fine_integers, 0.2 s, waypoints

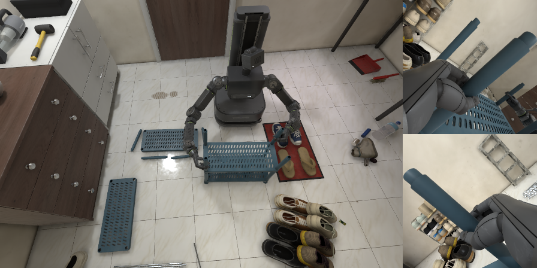R 728 -300 415, 32 95 0, 95 -32 0, 4, tips 13 29 103, 18 47 104, 4 44 104, -8 36 50, -18 34 45. L 533 165 414, 8 -100 0, -100 -8 0, 3, tips 13 -31 103, 18 -48 104, 5 -44 104, -8 -35 50, -18 -34 46. Base. Camera 1137 -308 1559, -49 -2 -87, 0 100 -3
72759,-30040,41470,-14514,-10379,-14448,376,1270,2934,10311,1818,4732,10401,439,4408,10363,-817,3564,4978,-1782,3399,4505,53250,16454,41381,12713,-11731,12629,291,1291,-3094,10331,1831,-4841,10439,525,-4448,10438,-813,-3492,5047,-1773,-3384,4582,0,0,0

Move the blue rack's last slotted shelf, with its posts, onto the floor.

72180,-28766,44376,-14481,-10321,-14468,0,1667,6127,8616,1665,3193,9719,416,3154,9585,-815,3648,4822,-1780,3386,4364,52688,18183,44216,12703,-11699,12651,0,1720,-6298,8503,1675,-3041,9619,326,-2910,9452,-813,-3492,4847,-1773,-3384,4382,6,19,0
